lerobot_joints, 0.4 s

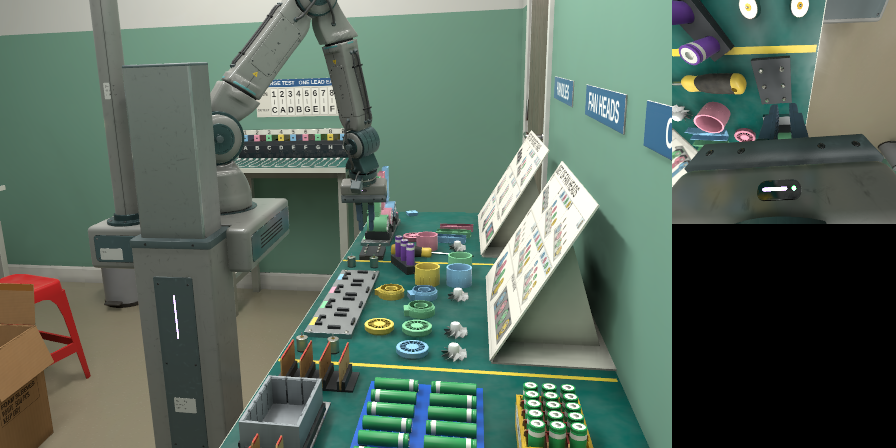R joints 58 33 0 135 66 12 53, 292 -296 877, 22 0 -97, -5 100 -1, 15. Torso joints 583. Base. Camera -1285 -548 1285, 95 20 -24, 20 -98 -4
{"j1.pos": 58.1, "j2.pos": 33.4, "j3.pos": -0.5, "j4.pos": 135.0, "j5.pos": 66.4, "j6.pos": 12.4, "j7.pos": 53.2, "grip.pos": 14, "t1.pos": 583.2, "forward.pos": 0.0, "left.pos": 0.0, "turn_left.pos": 0.0}

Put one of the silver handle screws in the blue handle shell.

{"j1.pos": 59.2, "j2.pos": 34.3, "j3.pos": 0.5, "j4.pos": 134.8, "j5.pos": 67.4, "j6.pos": 12.4, "j7.pos": 52.1, "grip.pos": 14, "t1.pos": 583.1, "forward.pos": 0.1, "left.pos": 0.0, "turn_left.pos": 0.0}
